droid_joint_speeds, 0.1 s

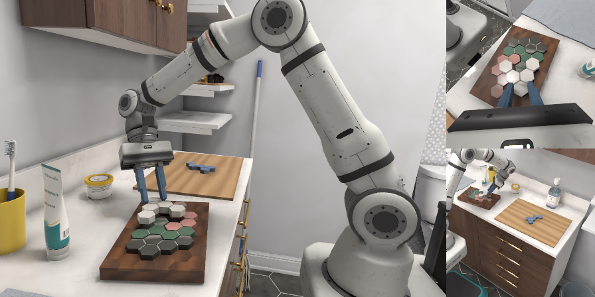R joints 11 29 97 22 84 32, 516 -6 960, -37 46 -81, 78 62 0, 29. Torso joints 421. Camera 306 523 1213, 12 -96 -24, -99 -14 6

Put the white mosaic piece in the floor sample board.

[-0.04, 0.04, -0.01, -0.01, -0.03, -0.01, 0.82, 0.000]
